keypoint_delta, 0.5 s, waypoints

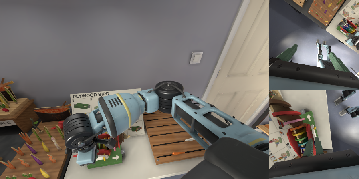R -163 460 233, -3 98 19, 15 19 -97, 10. L -401 140 12, 0 100 0, 88 0 48, 110. Base. Head -28 32. Camera 600, 0 53 85, 100 0 0

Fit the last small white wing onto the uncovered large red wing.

R567435507501500500503500491 L500500500 B500500500
